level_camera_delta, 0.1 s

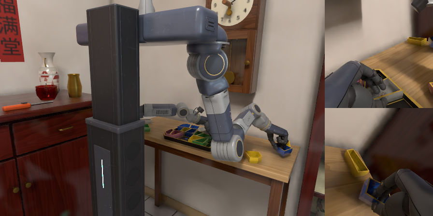R 556 408 966, 22 97 1, 97 -22 4, 0, tips 15 40 124, 24 53 125, 7 55 125, -9 40 60, -21 40 54. L 296 408 1119, 45 86 -23, -77 25 -59, 12, tips 15 -33 124, 24 -60 125, 6 -61 125, -10 -41 65, -21 -39 58. Base. Camera 452, 0 22 97, 100 -1 0

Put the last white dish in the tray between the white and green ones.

R492478504500498500500t502514495i498492498m499493497r500501497l500501498 L494485506501496501501t500499500i500501500m500500500r500501501l500500501 B500500500
